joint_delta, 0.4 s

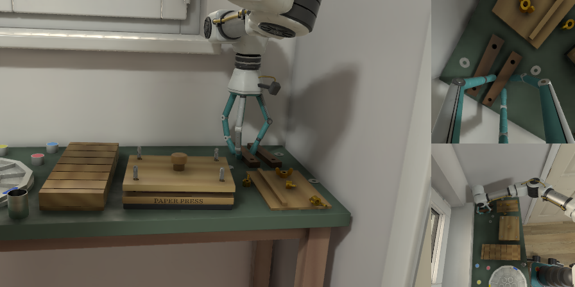R joints 63 45 -72 68 72 -79 -88, 654 -422 14, 1 0 -100, -32 95 0, 33, tips 0 -25 200, 20 12 200, -18 11 200. Torso joints 383. Base. Camera -451 -380 380, 95 2 -30, 4 -100 5

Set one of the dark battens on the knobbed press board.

R500500500500500500500483t500510496i490494497m510493496 B500500500
